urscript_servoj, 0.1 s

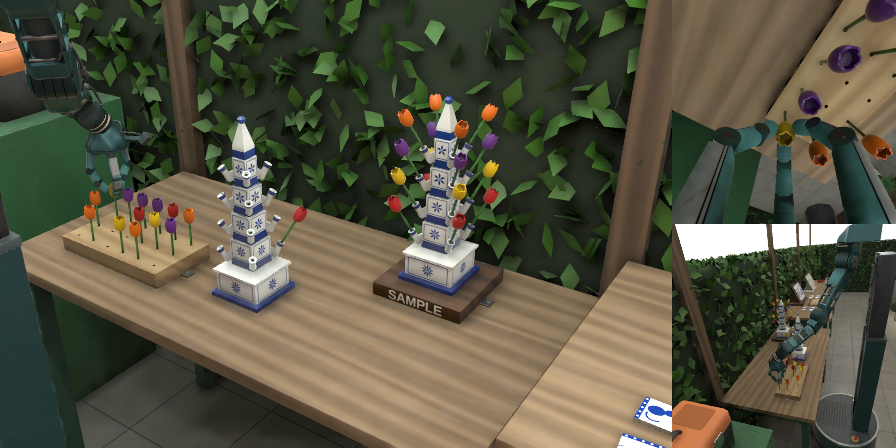R joints -51 30 41 -39 -47 -113, 423 343 116, 0 0 -100, -100 -9 0, 21, tips 0 -17 153, 18 10 153, -16 9 153. Torso joints 834. Base. Camera -561 -1070 836, 71 54 -45, 60 -80 -1
servoj([-0.8894, 0.5177, 0.7084, -0.6777, -0.8237, -1.9708])
rq_move(219)
set_thumb([0.000, -0.017, 0.153])
set_index([0.018, 0.010, 0.153])
set_middle([-0.016, 0.009, 0.153])
set_torso([0.834])
set_base([0.000, 0.000, 0.0000])

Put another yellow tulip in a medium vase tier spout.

rq_move(248)
set_thumb([0.000, -0.009, 0.148])
set_index([0.007, 0.004, 0.147])
set_middle([-0.004, 0.003, 0.146])
